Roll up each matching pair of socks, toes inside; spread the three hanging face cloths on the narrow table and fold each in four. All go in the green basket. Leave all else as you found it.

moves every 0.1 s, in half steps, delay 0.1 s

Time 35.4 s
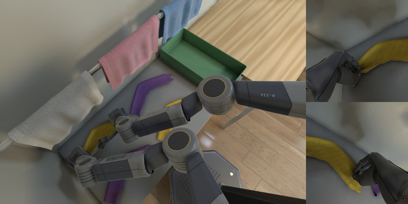C566 R454687305500600500440500580000t515542624i522555626m504555625r487550622l473552609e542605301 L422687270500600501588500452000t516456621i521443625m504443624r488445621l473444609e516611265

Rt500504500i499494499m500496500 Lm500502500
Rt500505499i500493498m500495500
Rt500505499m500495500
Ri500495499m500497500 Li499508497m500503499
Rt501509497i499495498m500499499
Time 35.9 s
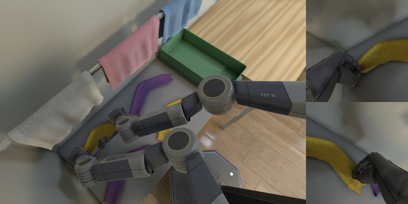C566 R454687305500600500440500580000t514542625i522552626m504550626r487547622l472549609e542605301 L422687270500600501588500452000t516456621i521443625m504443624r488446621l472444609e516611265

Rt502516494i498491496m501497497
Rt502520492i498488495m501496497
hold
hold
L502498499e502512492
Le511534478
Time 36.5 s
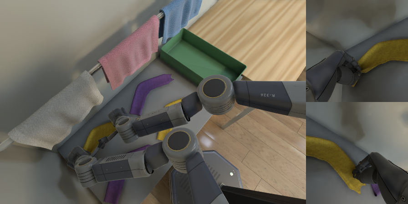C566 R454687305500600500440500580000t514545624i521552626m504550625r487547622l472549609e542604301 L422687270500600501588500452000t516456621i521443625m504444624r488446621l472444609e517613264

Le513548467
Le512552460
Le509550457
Le506546455
Le501540456
